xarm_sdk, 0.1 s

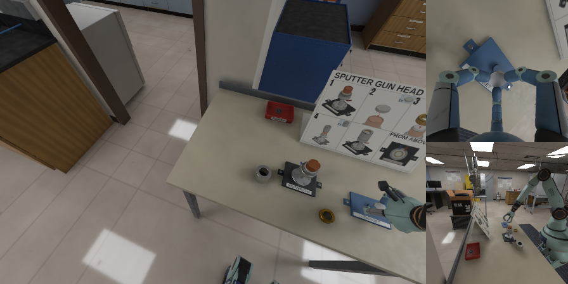R 442 -131 53, 42 3 -91, 51 -84 21, 27, tips 0 -21 132, 19 11 132, -18 10 132. Base. Camera 34 248 638, 47 30 -83, 54 -84 0
arm.set_servo_cartesian([442.4, -131.2, 52.9, 167.1, -21.4, 36.0])
arm.set_gripper_position(160)
arm.move_thumb(0.0, -21.2, 132.2)
arm.move_index(19.2, 11.0, 132.2)
arm.move_middle(-18.2, 10.1, 132.1)
base.move(0.0, 0.0, 0.0)

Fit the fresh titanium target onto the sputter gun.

arm.set_servo_cartesian([441.1, -119.8, 86.8, 168.9, -19.2, 35.4])
arm.set_gripper_position(72)
arm.move_thumb(0.0, -19.5, 131.2)
arm.move_index(16.5, 9.8, 130.3)
arm.move_middle(-15.4, 8.7, 130.2)
base.move(-0.1, -0.1, 0.0)
